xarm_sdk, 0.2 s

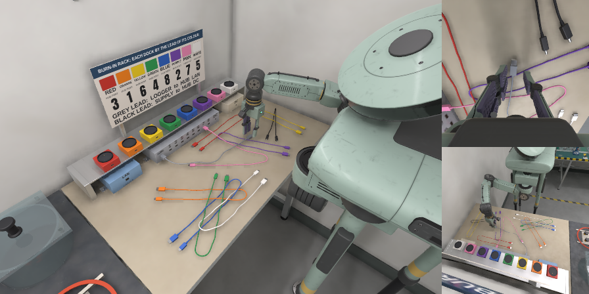R 592 -209 895, 0 0 -100, -100 2 0, 31. Base. Camera 123 525 1582, 49 -56 -67, -76 -66 -1
arm.set_servo_cartesian([591.8, -209.0, 895.1, -179.9, 0.3, -91.4])
arm.set_gripper_position(221)
base.move(0.0, 0.0, 0.0)

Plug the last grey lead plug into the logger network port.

arm.set_servo_cartesian([592.5, -208.2, 894.3, -179.9, 0.3, -91.8])
